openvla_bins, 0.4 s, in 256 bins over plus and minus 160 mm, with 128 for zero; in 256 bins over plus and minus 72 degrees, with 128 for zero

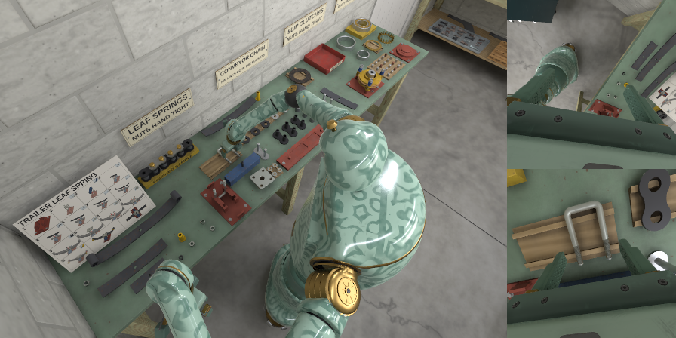R -110 -93 1466, -17 35 92, 72 -59 36, 84. L -167 339 778, 0 52 85, -87 -43 26, 110. Base. Camera 1268, 0 -53 -85

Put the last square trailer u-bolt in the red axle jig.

121 141 157 128 127 127 195 128 128 128 128 128 128 255 128 128 128
